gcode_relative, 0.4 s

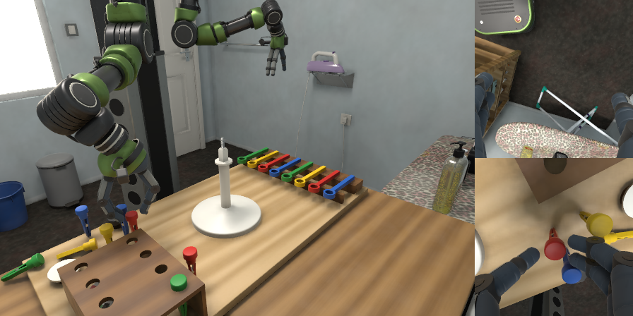R 251 -531 102, -2 -2 -100, -71 -70 3, 31, tips 0 -25 145, 12 24 146, -12 24 147. L 329 382 260, 0 0 -100, 17 99 0, 126, tips 0 75 145, 12 -74 147, -12 -74 147. Base. Camera 655 -944 449, -34 85 -41, 93 36 -3

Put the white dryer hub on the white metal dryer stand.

T1 G91 G1 X0.0 Y0.0 Z0.0 A0.0 B0.0 C0.0 S26.4
T1 M100 (thumb) 0.0 3.1 0.0
T1 M100 (index) 0.0 -4.1 0.1
T1 M100 (middle) 0.0 -4.3 -0.9
